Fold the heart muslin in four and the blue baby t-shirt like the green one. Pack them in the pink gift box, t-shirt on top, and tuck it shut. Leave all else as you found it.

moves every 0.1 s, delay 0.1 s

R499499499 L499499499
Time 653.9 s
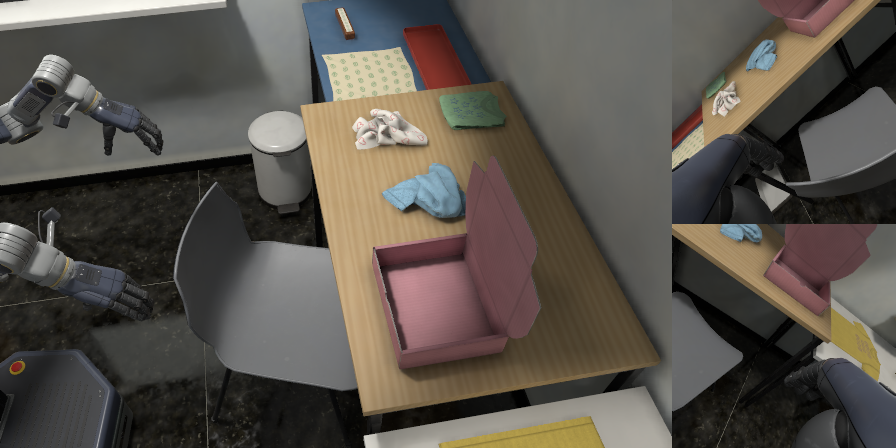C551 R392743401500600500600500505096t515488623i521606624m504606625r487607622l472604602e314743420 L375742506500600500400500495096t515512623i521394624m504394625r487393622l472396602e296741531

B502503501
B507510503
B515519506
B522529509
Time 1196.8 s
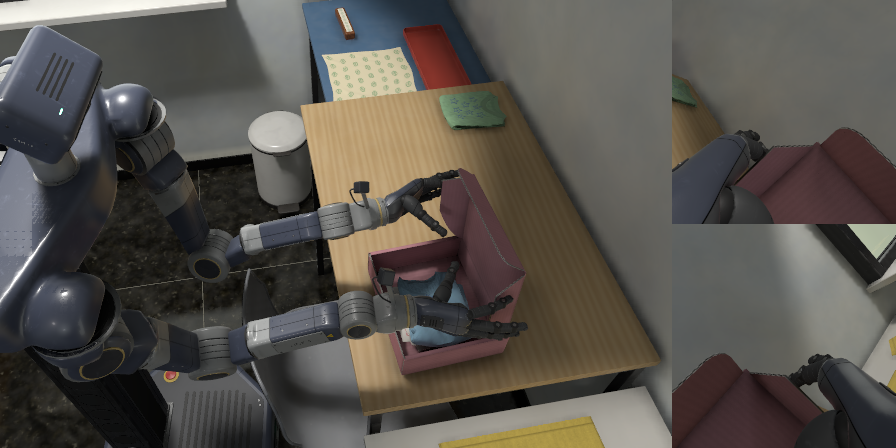C551 R564727400574507567567492426096t515481621i521599626m504647608r483640603l463621589e436757381 L556727447593507463462509408096t515518621i514397623m504353608r483361603l464379588e428761442

Li509507503
Li508511504
Li507508503
Li504508503l499499499
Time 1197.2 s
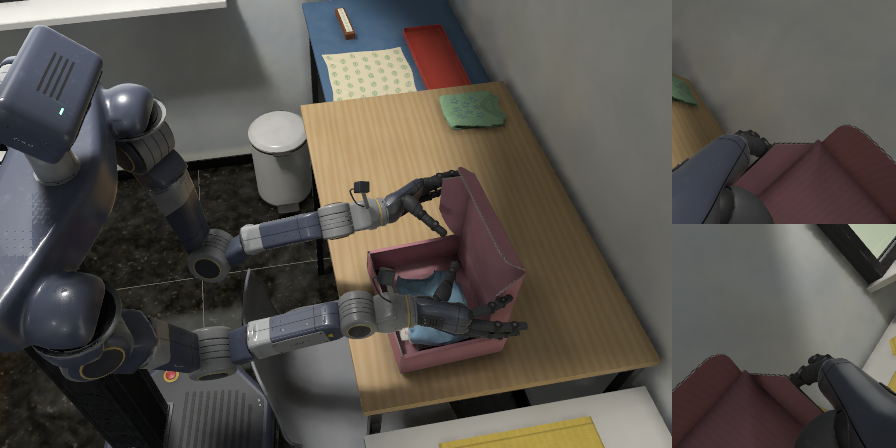C551 R564727400574507567567491426096t515481621i521599626m504647608r483640603l463621589e436757381 L556727448593507463463508408096t516518621i523398624m504353608r483361603l464379588e428761442

Li499508503
Li492509502
Li491509501
Li491498498l500501500
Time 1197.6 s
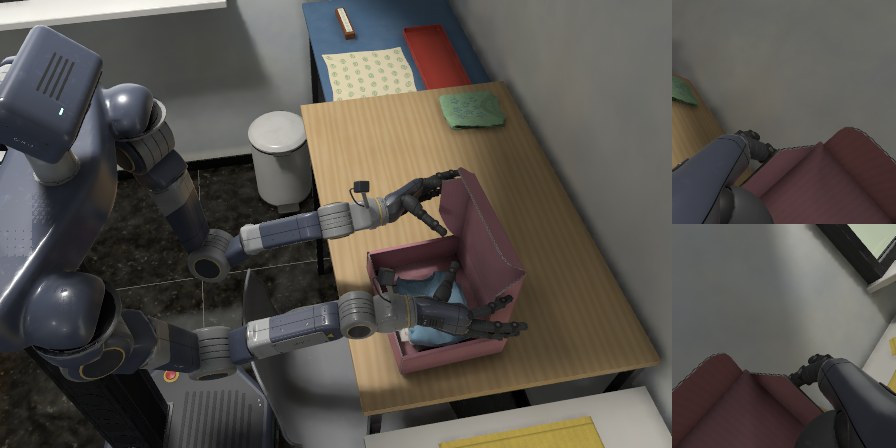C551 R564727400574507567567492426096t515481621i521599626m504647608r483640603l463621589e436757381 L556727448593507463463508408096t516518621i524402627m504353608r483361603l463378587e428761442

Li491493496
Ri500496501 Li495493496l501501501
Li502495498
Li509502501
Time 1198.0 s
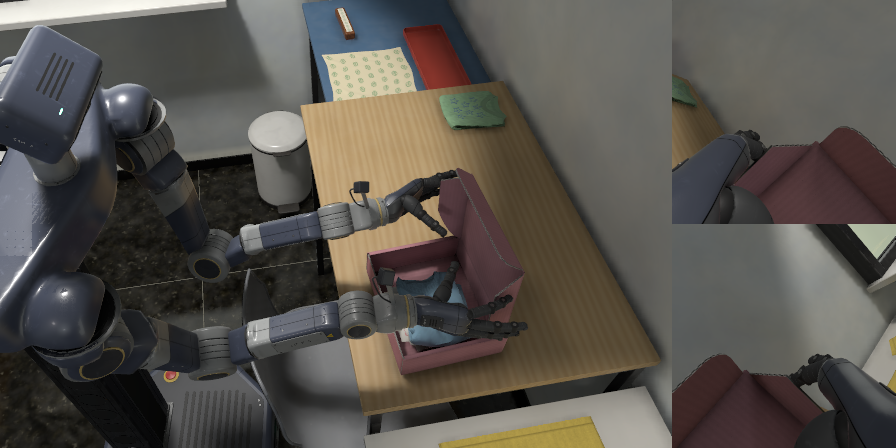C551 R564727400574507567567492426096t515481621i521598626m504647608r483640603l463621588e436757381 L556727448593507463462509408096t516518621i513397623m504353608r483361603l463379588e428761442

Li509509504
Rl500501498 Li509511504
Li508509503
Li504510503
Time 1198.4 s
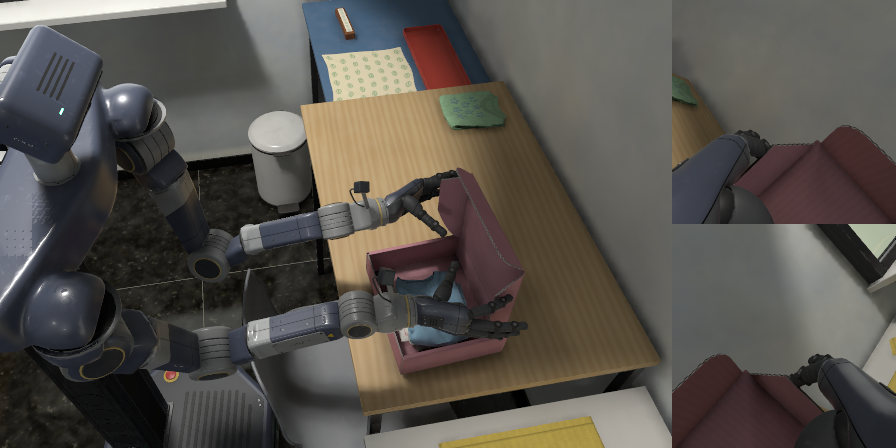C551 R564727400574507567567491426096t515481621i521599626m504647608r483640603l463621588e436757381 L556727448593507463462508408096t516518621i523400625m504353608r483361603l464379589e428761442

Li498510502
Li492509502
Li491506500
Li491501499
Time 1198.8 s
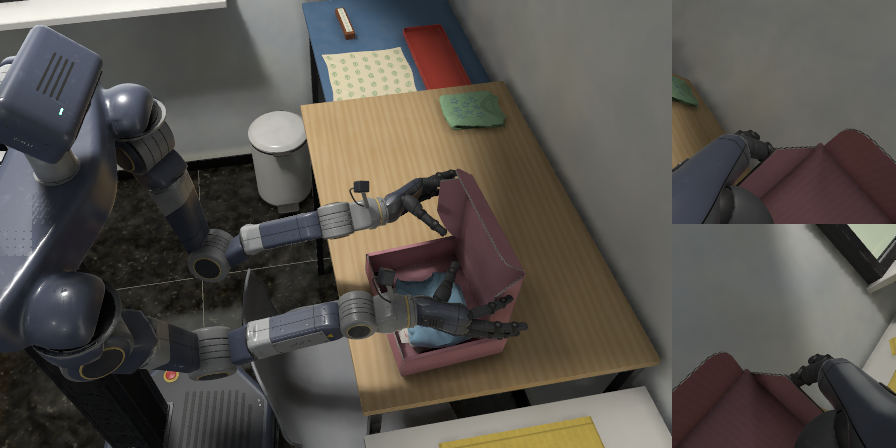C551 R564727400574507567567491426096t515481621i521599626m504647608r483640603l464620590e436757381 L555727448593507463463508408096t516518621i524405627m504353608r483361603l464379589e428761442

Li492494497
Li496493496
Li503493497
Li510497499
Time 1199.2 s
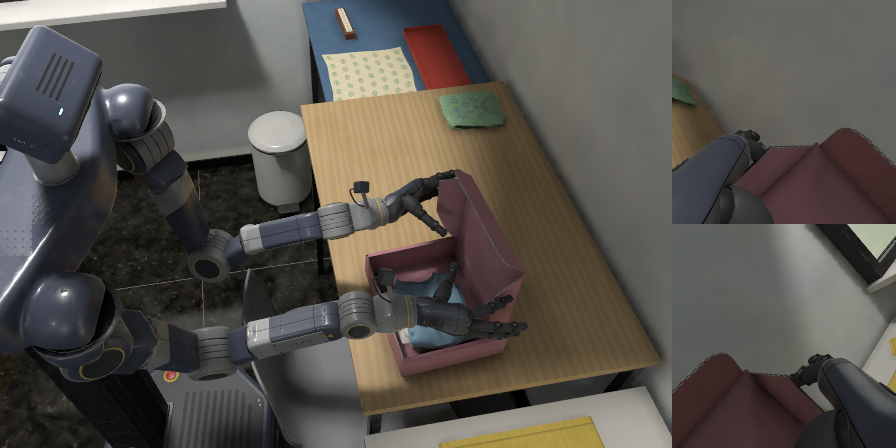C551 R564727400574507567567491426096t515481621i521599626m504647608r483640603l464620590e436757381 L556727448593507463462509408096t515518621i514399624m504353608r483361603l464379589e428761442

Li509502502
Li509508504
Li507508503
Li503508503
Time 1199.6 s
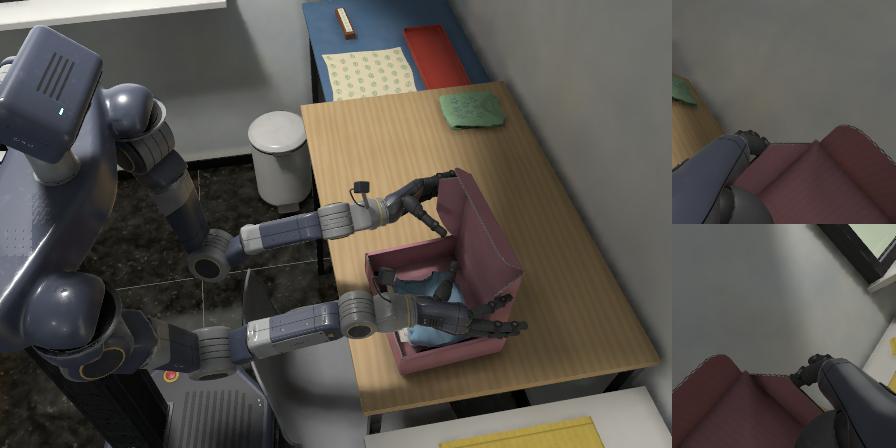C551 R564727400574507567567491426096t515482621i521598626m504647608r483640603l464620589e436757381 L556727448593507463462508408096t516518621i524398624m504353608r483361603l464379589e428761442

Li496508503
Li491509502
Li491509501
Li491497498
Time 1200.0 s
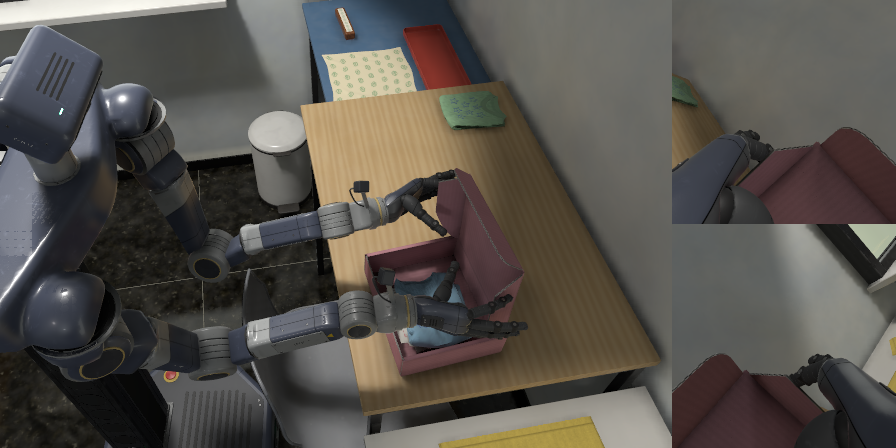C551 R564727400574507567567491426096t515482621i521598626m504647608r483640603l464620589e436757381 L555727448593507463463508408096t516518621i523403627m504353608r483361603l464379589e428761442

Li492493496
Li496493497
Li504493497
Li510499500
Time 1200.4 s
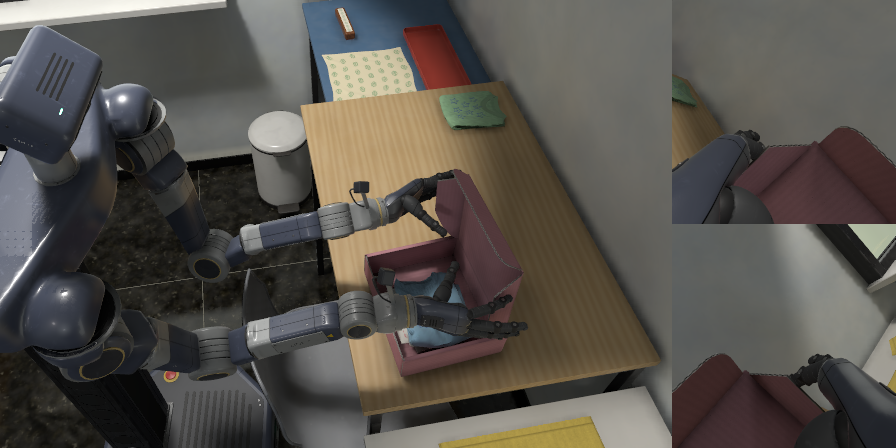C551 R564727400574507567567491426096t515482621i521598626m504647608r483640603l464620589e436757381 L556727447593507463462509408096t515518621i513398623m504353608r483361603l464379589e428761442

Li509506502
Li508513504
Li507510503
Li503508503
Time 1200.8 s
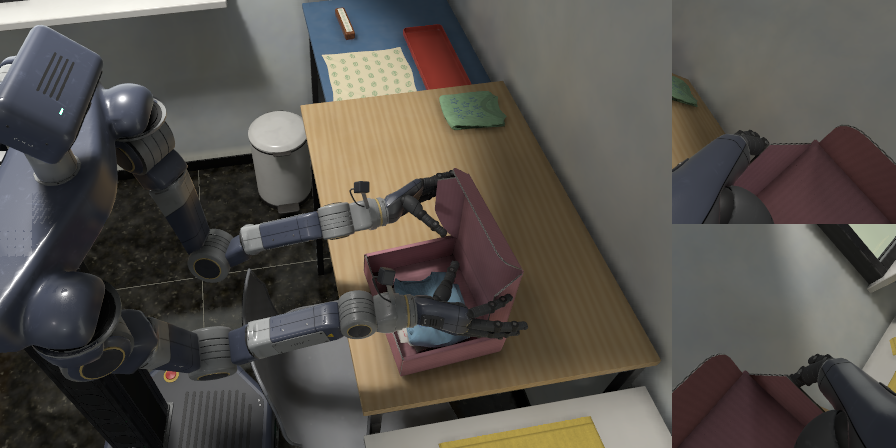C551 R564727401574507567567491426096t515482621i521598626m504647608r483640603l464620589e436757381 L556727448593507463462508408096t516518621i524400625m504353608r483361603l464379589e428761442

Li497507502
Li491506502
Li491504501
Li491502499
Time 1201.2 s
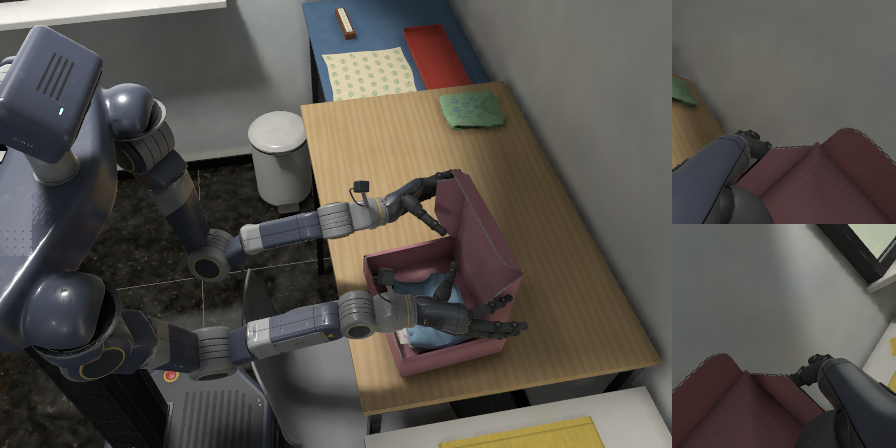C551 R564727400574507567567491426096t515482621i521598626m504647608r483640603l464620589e436757381 L555727448593507463463508408096t516518621i523404627m504353608r483361603l464379589e428761442

Li492494497
Li497493497
Li504492497
Li510494498
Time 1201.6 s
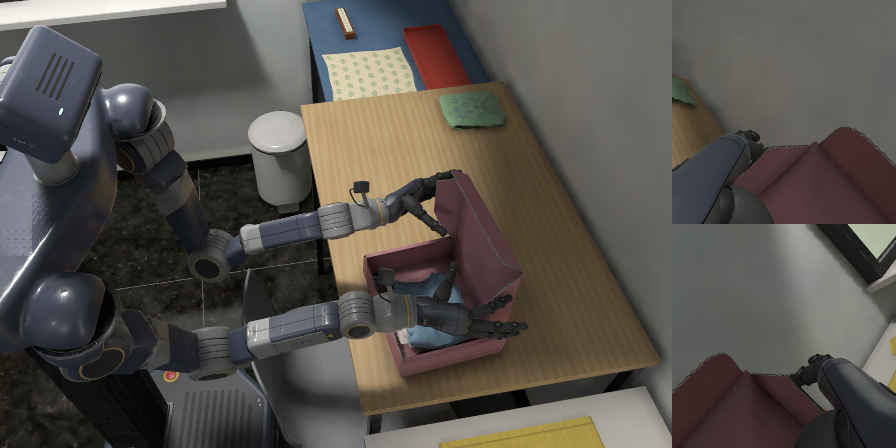C551 R564727400574507567567491426096t515482621i521598626m504647608r483640603l464620589e436757381 L556727448593507463462509408096t515518621i514399624m504353608r483361603l464379589e428761442

Li510501500
Li509508503
Li506512504
Li502508503
